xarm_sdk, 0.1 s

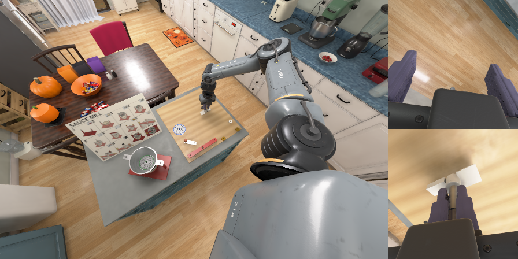R 365 -590 996, 0 -1 -100, 72 69 0, 12. L 385 370 1330, 0 0 -100, 0 -100 0, 94. Base. Head -63 63. Camera 188 -56 1741, 20 -40 -89, -89 -45 0
right.set_servo_cartesian([364.6, -590.1, 996.0, -179.9, 0.3, 134.0])
right.set_gripper_position(112)
left.set_servo_cartesian([385.3, 369.9, 1330.4, 180.0, 0.0, 0.0])
left.set_gripper_position(850)
base.move(0.0, 0.0, 0.0)
head.move(-63.1, 63.1)

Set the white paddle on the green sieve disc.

right.set_servo_cartesian([377.8, -546.9, 1016.0, -179.9, 0.3, 130.7])
right.set_gripper_position(4)
left.set_servo_cartesian([385.5, 370.3, 1330.6, 180.0, 0.0, 0.0])
base.move(0.0, 0.1, 0.0)
head.move(-63.0, 63.0)
